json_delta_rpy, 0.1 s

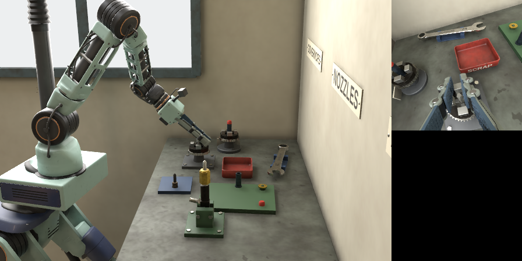R 379 349 92, 72 15 -68, 21 -98 0, 17. Base. Camera 820 -1170 640, -28 91 -31, 96 29 -1

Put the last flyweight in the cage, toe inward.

{"arm": {"rotation": {"roll": 0.0, "pitch": -0.2, "yaw": 0.0}, "grip": 0.33}}
